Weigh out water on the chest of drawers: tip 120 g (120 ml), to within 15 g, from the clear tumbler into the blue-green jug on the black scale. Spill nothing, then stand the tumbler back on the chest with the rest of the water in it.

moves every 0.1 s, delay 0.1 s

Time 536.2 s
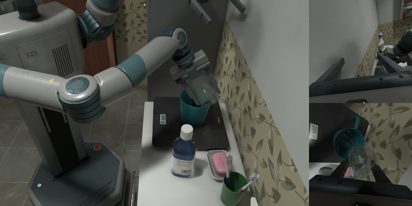C541 R553651428553585495584448515076e455606373 L566590466543531415410517461128e492520471

R498498501510500504500
R497497502514500506500
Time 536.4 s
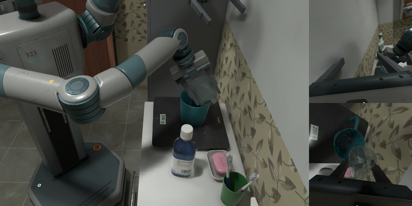C541 R553651428551586500585449512076e455607373 L566590466543531415410517461128e492520471

R497497502517500507500
R497497503518500507500
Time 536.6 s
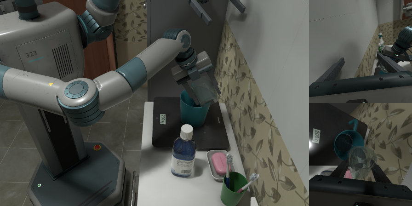C541 R552651429546588510588453506076e455609372 L566590466543532415410517461128e492520471

R496498506519500507500
R494499509519500507500
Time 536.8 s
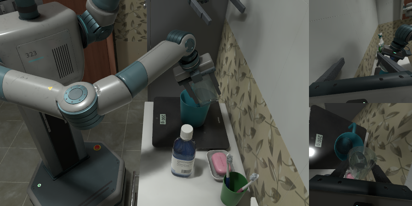C541 R552651429543588518590456502076e454611371 L566590466543532415410517461128e492520471

R494498510519500508500
R494497509519500508500
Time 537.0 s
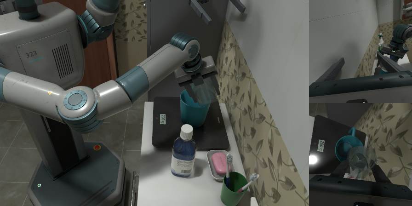C541 R551651431539588528592460498076e454614370 L566590466543532415410517461128e492520471

R495495507519500508500
R496494507518500507500
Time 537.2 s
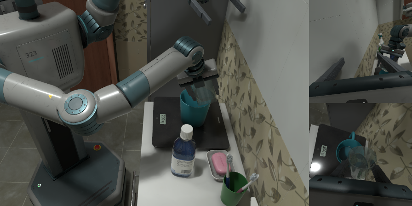C541 R551651433533585540594467492076e454616370 L566590466543532415410517461128e492520471

R496493505514500505500
R496494505510500504500
